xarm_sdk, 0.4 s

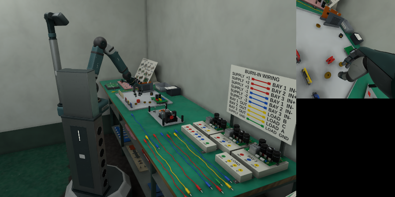R 450 -223 898, -1 -3 -100, 88 -48 0, 24, tips 15 27 124, 21 66 125, 4 66 125. Base. Camera -1328 -917 1527, 90 30 -33, 31 -95 -3
arm.set_servo_cartesian([449.8, -223.2, 898.1, 179.8, 2.0, 61.2])
arm.set_gripper_position(214)
arm.move_thumb(15.1, 27.2, 124.3)
arm.move_index(20.9, 66.4, 125.5)
arm.move_middle(3.8, 66.4, 124.8)
base.move(0.0, 0.0, 0.0)

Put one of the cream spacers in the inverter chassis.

arm.set_servo_cartesian([507.6, -128.9, 898.2, 179.9, 2.3, 75.2])
arm.set_gripper_position(210)
arm.move_thumb(15.1, 27.5, 124.7)
arm.move_index(20.9, 65.7, 125.6)
arm.move_middle(3.8, 66.6, 124.6)
